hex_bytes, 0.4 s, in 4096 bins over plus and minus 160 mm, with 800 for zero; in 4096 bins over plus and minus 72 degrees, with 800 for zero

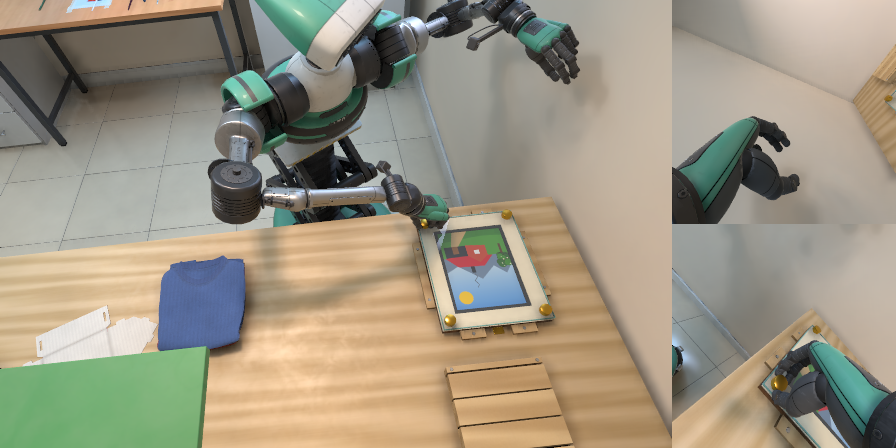R 175 886 602, -1 100 0, 93 0 36, 16, tips 15 31 124, 25 64 126, 5 60 125, -10 43 56, -22 42 51. L 460 592 782, 61 65 -45, -5 60 80, 43, tips 15 -18 125, 24 -76 125, 6 -76 125, -10 -41 66, -21 -39 60. Base. Camera 922, -5 82 57, 100 6 0

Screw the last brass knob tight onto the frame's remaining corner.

8078127E08047FC530C187FB78781180086380B7FD85680B8008008008008008008008008008008008008CB800800800800800800800800800800800800800800800800800800
